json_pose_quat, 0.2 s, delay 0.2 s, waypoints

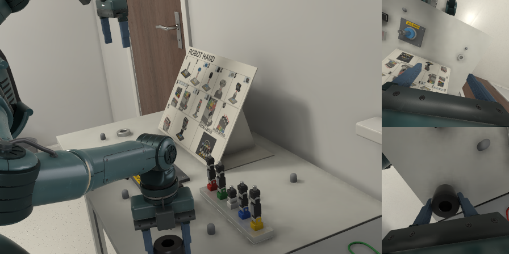R 278 -428 38, 0 0 -100, 91 -41 0, 58. L 507 168 341, 0 0 -100, 0 100 0, 110. Base. Camera -57 -1090 567, 50 79 -36, 82 -56 -10
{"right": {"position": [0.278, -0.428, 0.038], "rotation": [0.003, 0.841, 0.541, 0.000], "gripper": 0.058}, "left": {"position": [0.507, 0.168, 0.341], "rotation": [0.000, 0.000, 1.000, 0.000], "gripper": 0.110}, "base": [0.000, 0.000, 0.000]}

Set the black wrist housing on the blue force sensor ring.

{"right": {"position": [0.278, -0.428, 0.071], "rotation": [0.000, 0.842, 0.540, 0.006], "gripper": 0.047}, "base": [-0.001, 0.000, 0.000]}
